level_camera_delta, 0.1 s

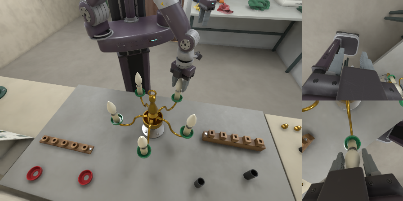R 124 470 488, -3 100 -2, -72 0 69, 46. L 304 341 913, -1 100 0, 26 0 -97, 42. Base. Camera 670, -2 76 65, 100 3 0

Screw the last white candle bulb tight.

R500499500500501500500 L500500500500500500500 B500500500
